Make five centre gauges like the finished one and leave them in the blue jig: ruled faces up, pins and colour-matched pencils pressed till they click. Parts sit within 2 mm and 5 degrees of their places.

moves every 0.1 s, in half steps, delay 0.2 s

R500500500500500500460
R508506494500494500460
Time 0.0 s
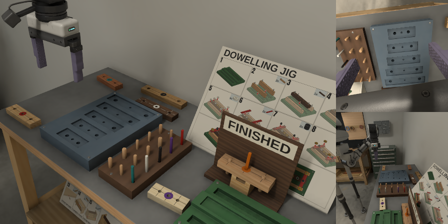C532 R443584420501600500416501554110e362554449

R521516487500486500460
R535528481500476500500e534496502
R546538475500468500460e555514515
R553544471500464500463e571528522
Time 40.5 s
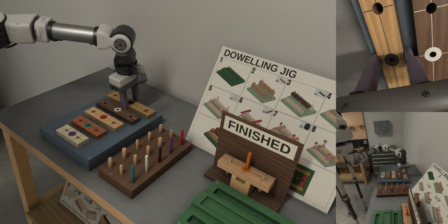C532 R478638476508599510438513423038e383578469

hold
R500502500500500500510
R500502500500500500509
hold
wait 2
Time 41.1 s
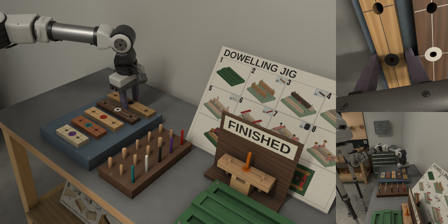C532 R478638477508599510438513423047e383578469

hold
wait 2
R501484493500500500474
R505466483
R517464460499500501500
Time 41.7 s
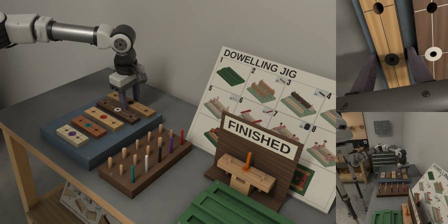C532 R478638476508599510438513423040e383578469

R529476436494500503500
R543486405490502501500
R554498379486506503500e561504498
R549504371482512507500e568508497
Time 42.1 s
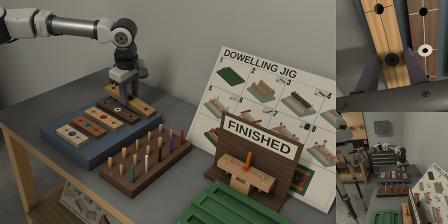C532 R480631472506599512441513420038e388572468

R544510375482510510500e572512495
R533520395482506510500
R519526440
R505514480
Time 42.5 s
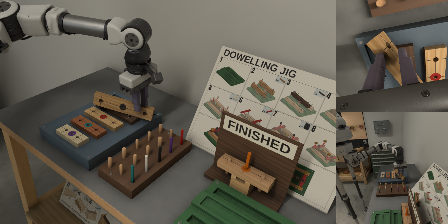C532 R490627448504600507438508422021e402572466

hold
R500500500500500500500 B500500500
hold
hold
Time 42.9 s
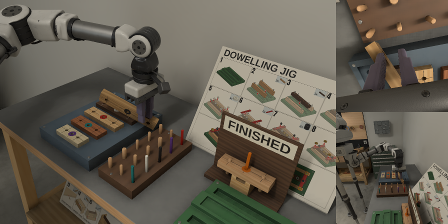C532 R492629443503600503437504422020e404573466

hold
hold
R499498501
R497496503
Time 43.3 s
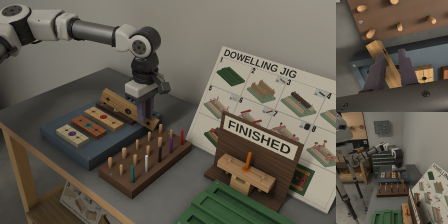C532 R492629443503600503437504422020e404572466

R494494506
R493492504
R493494504
R494494506
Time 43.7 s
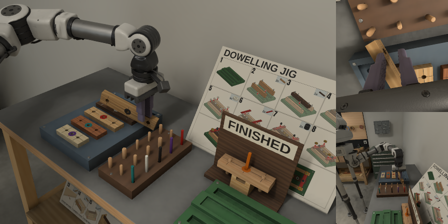C532 R491628444503600503437504422020e403572466

R493494507
R494496506
R493498504
R493496504
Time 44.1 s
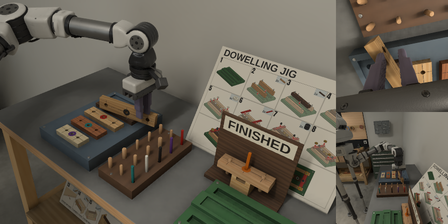C532 R490627445503600503437504422020e401571466

R493488507
R490478510500498500517
R483480514499490501500
R475488520499480501500
